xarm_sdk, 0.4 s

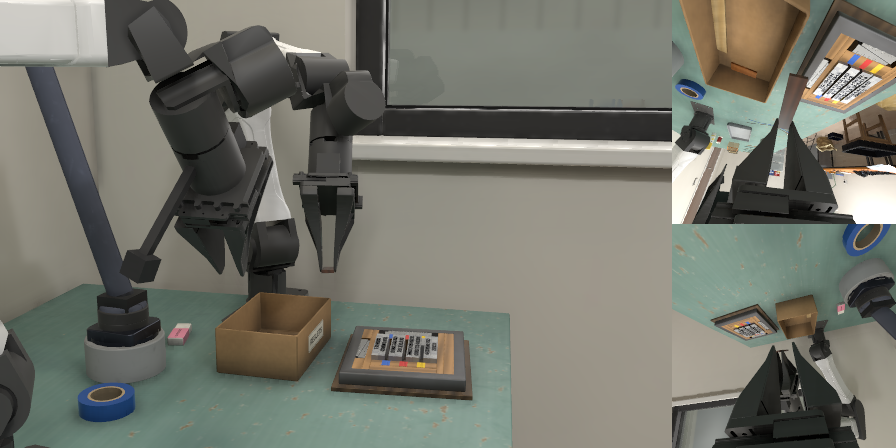R 209 -101 184, -4 64 -77, -100 -5 1, 22. L 236 115 135, 15 -51 -85, 95 30 -1, 15. Camera 558 -747 379, -33 92 -21, 94 34 0
right.set_servo_cartesian([209.2, -100.7, 183.9, 179.4, 39.8, -87.3])
right.set_gripper_position(247)
left.set_servo_cartesian([235.8, 115.4, 134.6, -179.3, 32.1, 108.0])
left.set_gripper_position(169)

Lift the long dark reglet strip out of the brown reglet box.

right.set_servo_cartesian([209.1, -100.8, 183.8, 179.4, 39.8, -87.4])
left.set_servo_cartesian([259.8, 112.8, 143.9, -173.3, 36.9, 127.2])
left.set_gripper_position(130)
